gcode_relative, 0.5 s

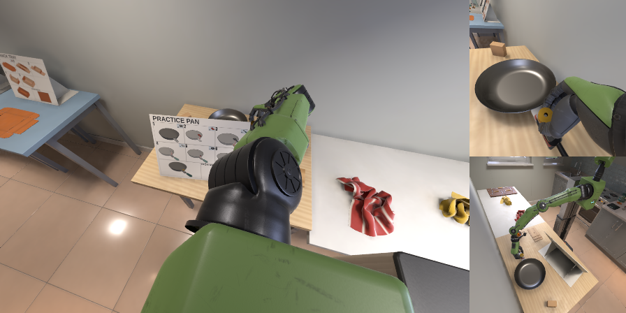R 143 -740 71, 22 31 -92, 67 -74 -9, 24, tips 14 24 124, 24 64 125, 6 63 125, -10 44 56. Base. Head -74 56. Camera 70 -69 700, 15 -54 -83, -96 -27 0

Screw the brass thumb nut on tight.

G91 G1 X0.0 Y0.0 Z0.0 A0.1 B-0.1 C-0.2 S36.9
M100 (thumb) -1.5 -19.1 2.5
M100 (index) 1.6 15.8 1.3
M100 (middle) 0.0 15.0 2.0
M100 (ring) 0.0 -1.0 2.0
